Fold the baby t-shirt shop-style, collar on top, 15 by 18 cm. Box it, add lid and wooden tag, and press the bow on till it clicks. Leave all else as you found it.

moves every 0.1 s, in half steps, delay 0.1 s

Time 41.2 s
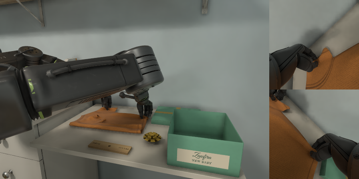C513 R507578442500600500530500595002t514536602i517550604m504550604r489548602l477550592e502510347 L460578475501600502470502405001t514464601i517451604m503449604r490451602l477450592e382505440

R498500491i500495499m500498500r500499500 L496500491r500502500
R498500491l500499500 Lt501494498i500506498m500502499r500502500l500502500
Rt500506498m500498500 Lm500503499r500502500l500502500
Ri500494498r500499500l500499500 Li500507498r500502500
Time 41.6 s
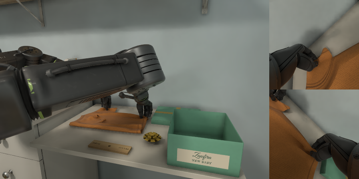C513 R507578441500600500530500595001t513536602i518549604m504550604r489547602l477549592e502510347 L459578474501600502470502405000t513463602i517451605m503451604r490453602l477451592e382505440

Rm500498499l500499500 L499500498t500494498
Rr500499500l500499500
Rt501507498r500499500 Ll500501500
Lt501493497i500507498r500501500
Ri499493498
Rm500497499l500499500
Rt500507497 Lm501502500
Rr500499500
hold
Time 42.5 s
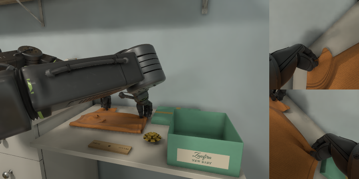C513 R507578440500600500530500595000t513536602i517549605m504548604r489545602l477546592e502510346 L459577474501600502470502405000t514464602i518451605m504452604r490456602l477454592e382505440

R499500498502500499500 L499498498t500492497m500502499l500501500
R499498498e498494501 L499492496
R499496498505500497500 L498484493502500501500i499507497
R497492497507500498500 L496476491504500499500m500502499r500501500e497482497
